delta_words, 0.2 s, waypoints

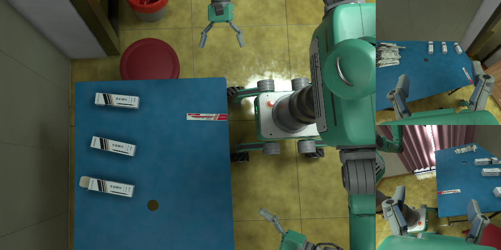R 114 1102 389, 5 42 -91, -93 36 11, 116. L 192 1014 -182, -84 44 31, 14 -38 91, 116. Camera 1362, 0 99 12, 100 0 0

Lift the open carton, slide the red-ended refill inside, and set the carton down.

R close 40 L close 40
